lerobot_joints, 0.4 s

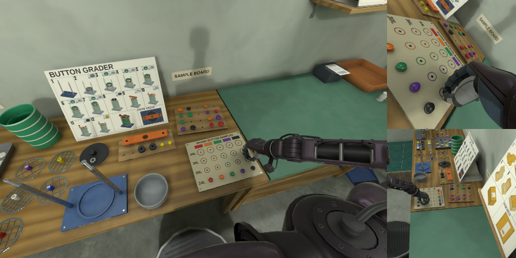R joints 66 97 -109 124 28 -23 52, 331 -342 31, 1 0 -100, 97 23 1, 13, tips 12 26 105, 20 51 106, 5 51 105, -9 35 48, -18 35 44. Torso joints 667. Base. Head -20 51. Camera 121 -29 582, 59 -21 -78, -34 -94 0
{"j1.pos": 65.6, "j2.pos": 96.6, "j3.pos": -108.7, "j4.pos": 124.2, "j5.pos": 28.4, "j6.pos": -22.7, "j7.pos": 51.9, "grip.pos": 16, "thumb_x.pos": 12.4, "thumb_y.pos": 25.9, "thumb_z.pos": 104.6, "index_x.pos": 20.0, "index_y.pos": 51.3, "index_z.pos": 105.7, "middle_x.pos": 5.4, "middle_y.pos": 50.8, "middle_z.pos": 105.3, "ring_x.pos": -8.7, "ring_y.pos": 35.0, "ring_z.pos": 48.0, "little_x.pos": -18.1, "little_y.pos": 34.9, "little_z.pos": 43.5, "t1.pos": 666.9, "forward.pos": 0.0, "left.pos": 0.0, "turn_left.pos": 0.0, "pan.pos": -20.1, "tilt.pos": 51.0}

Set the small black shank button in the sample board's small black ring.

{"j1.pos": 65.7, "j2.pos": 95.6, "j3.pos": -110.3, "j4.pos": 123.2, "j5.pos": 25.1, "j6.pos": -22.1, "j7.pos": 55.0, "grip.pos": 0, "thumb_x.pos": 13.4, "thumb_y.pos": 34.4, "thumb_z.pos": 102.4, "index_x.pos": 19.4, "index_y.pos": 47.1, "index_z.pos": 103.9, "middle_x.pos": 5.3, "middle_y.pos": 47.0, "middle_z.pos": 103.9, "ring_x.pos": -8.3, "ring_y.pos": 34.7, "ring_z.pos": 48.2, "little_x.pos": -17.8, "little_y.pos": 34.9, "little_z.pos": 43.4, "t1.pos": 666.9, "forward.pos": 0.0, "left.pos": 0.0, "turn_left.pos": 0.0, "pan.pos": -19.9, "tilt.pos": 51.0}
